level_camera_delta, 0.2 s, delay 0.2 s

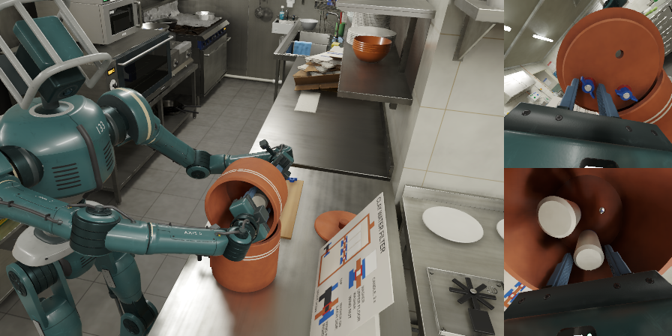R 48 638 900, 28 10 96, -53 -81 24, 60. L 81 651 1021, -28 -10 -95, -56 83 8, 34. Base. Camera 919, 2 51 86, 100 -4 0

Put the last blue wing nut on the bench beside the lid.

R493498477500500500500 L507503524500499500504 B500500500
